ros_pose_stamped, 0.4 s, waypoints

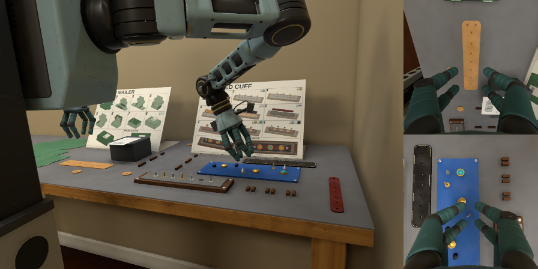R 393 -339 71, -3 -41 -91, -100 6 1, 14, tips 19 -15 131, 19 15 131, -19 15 131, -19 -15 131. L 398 272 125, 0 0 -100, 100 -6 0, 43, tips 19 29 131, 19 -29 131, -19 -29 131, -19 30 131. Base. Camera -368 -504 293, 91 35 -20, 35 -94 -6
right_pose: {position: {x: 0.3933, y: -0.3386, z: 0.0713}, orientation: {x: 0.671, y: -0.710, z: 0.144, w: 0.156}}
right_gripper: {position: 0.0140}
right_thumb: {thumb_x: 0.0186, thumb_y: -0.0153, thumb_z: 0.1310}
right_index: {index_x: 0.0186, index_y: 0.0148, index_z: 0.1311}
right_middle: {middle_x: -0.0186, middle_y: 0.0151, middle_z: 0.1311}
right_ring: {ring_x: -0.0186, ring_y: -0.0154, ring_z: 0.1311}
left_pose: {position: {x: 0.3976, y: 0.2721, z: 0.1253}, orientation: {x: 0.727, y: 0.686, z: 0.000, w: 0.003}}
left_gripper: {position: 0.0425}
left_thumb: {thumb_x: 0.0186, thumb_y: 0.0293, thumb_z: 0.1312}
left_index: {index_x: 0.0186, index_y: -0.0294, index_z: 0.1310}
left_middle: {middle_x: -0.0186, middle_y: -0.0294, middle_z: 0.1310}
left_ring: {ring_x: -0.0186, ring_y: 0.0295, ring_z: 0.1309}
base: {forward: 0.0000, left: 0.0000, turn_left: 0.000}

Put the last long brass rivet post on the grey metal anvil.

right_pose: {position: {x: 0.4492, y: -0.4294, z: 0.0627}, orientation: {x: 0.671, y: -0.709, z: 0.148, w: 0.156}}
right_gripper: {position: 0.0139}
right_thumb: {thumb_x: 0.0186, thumb_y: -0.0158, thumb_z: 0.1311}
right_index: {index_x: 0.0186, index_y: 0.0147, index_z: 0.1312}
right_middle: {middle_x: -0.0186, middle_y: 0.0156, middle_z: 0.1314}
right_ring: {ring_x: -0.0186, ring_y: -0.0157, ring_z: 0.1314}
left_pose: {position: {x: 0.3976, y: 0.2717, z: 0.1252}, orientation: {x: 0.727, y: 0.686, z: 0.000, w: 0.003}}
left_gripper: {position: 0.0430}
left_thumb: {thumb_x: 0.0186, thumb_y: 0.0296, thumb_z: 0.1312}
left_index: {index_x: 0.0186, index_y: -0.0300, index_z: 0.1314}
left_middle: {middle_x: -0.0186, middle_y: -0.0300, middle_z: 0.1314}
left_ring: {ring_x: -0.0186, ring_y: 0.0301, ring_z: 0.1313}
